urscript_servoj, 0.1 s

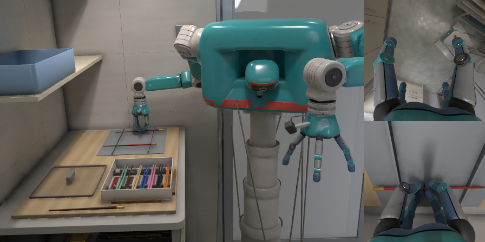R joints -56 9 61 103 -126 86 -136, -167 -596 818, 1 -1 -100, -39 -92 0, 10, tips 0 -12 124, 12 0 124, 0 11 125, -11 0 124. L joints 74 47 -66 89 -95 90 -34, 503 205 1011, 0 0 -100, 0 -100 0, 126, tips 0 73 123, 73 0 123, 0 -73 123, -73 0 123. Torso joints 521. Base. Camera 1394 208 1387, -89 -34 -29, -35 94 -4
servoj([-0.9846, 0.1651, 1.0611, 1.7973, -2.1908, 1.4958, -2.3761]) # right
rq_move(236) # right
set_thumb([0.000, -0.012, 0.124]) # right
set_index([0.012, 0.000, 0.124]) # right
set_middle([0.000, 0.011, 0.125]) # right
set_ring([-0.011, 0.000, 0.124]) # right
servoj([1.2888, 0.8260, -1.1582, 1.5572, -1.6578, 1.5772, -0.5992]) # left
rq_move(0) # left
set_thumb([0.000, 0.073, 0.123]) # left
set_index([0.073, 0.000, 0.123]) # left
set_middle([0.000, -0.073, 0.123]) # left
set_ring([-0.073, 0.000, 0.123]) # left
set_torso([0.521])
set_base([0.000, 0.000, 0.0000])

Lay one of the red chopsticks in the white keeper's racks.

rq_move(255) # right
set_thumb([0.000, -0.005, 0.120]) # right
set_index([0.002, 0.000, 0.118]) # right
set_middle([0.000, 0.000, 0.118]) # right
set_ring([-0.001, 0.000, 0.118]) # right
set_base([0.000, 0.000, 0.0002])
